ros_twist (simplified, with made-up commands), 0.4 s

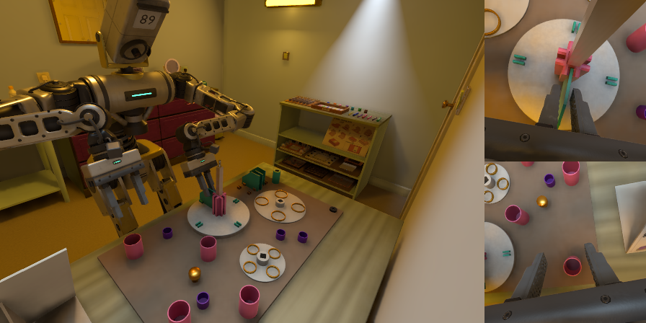R 427 -250 192, 42 1 -91, 2 -100 0, 53. L 414 21 87, 50 -2 -87, -5 -100 -1, 15. Base. Camera 883 -454 547, -52 72 -46, 79 61 6

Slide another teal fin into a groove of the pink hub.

right_twist: {linear: {x: 0.000, y: 0.000, z: 0.000}, angular: {x: 0.00, y: 0.00, z: 0.00}}
right_gripper: {position: 0.053}
left_twist: {linear: {x: -0.013, y: 0.001, z: 0.030}, angular: {x: -0.03, y: 0.00, z: 0.01}}
left_gripper: {position: 0.015}
cmd_vel: {linear: {x: 0.000, y: 0.000}, angular: {z: 0.000}}
